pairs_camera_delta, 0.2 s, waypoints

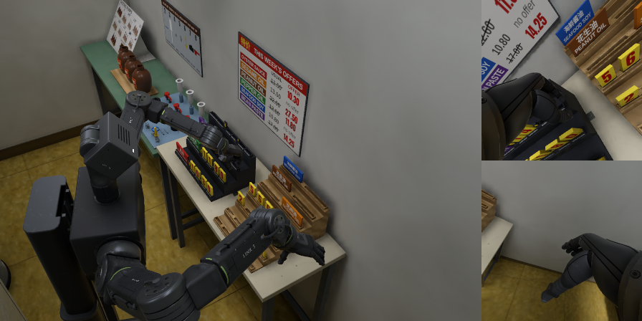R 152 253 1121, -1 74 67, 98 -12 14, 81, tips 13 -10 103, 18 89 104, 3 90 105, -11 90 102, -24 88 86. L -26 23 1719, -3 75 67, -85 33 -41, 11, tips 12 -23 105, 12 -56 106, 6 -37 62, -8 -34 55, -18 -33 50. Base. Camera 1344, 0 -74 -67

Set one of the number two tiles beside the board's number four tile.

R: position x=+0 y=+0 z=+0 rotation rx=+0.1 ry=+0.0 rz=+0.0 | L: position x=+20 y=+56 z=-39 rotation rx=+0.0 ry=+1.0 rz=-0.4 grip=+1 thumb thumb_x=+0 thumb_y=-1 thumb_z=+0 index index_x=+0 index_y=+1 index_z=+0 middle middle_x=+0 middle_y=+0 middle_z=+0 little little_x=+0 little_y=+0 little_z=-1 | base forward=+0 left=+0 turn_left=+0.0
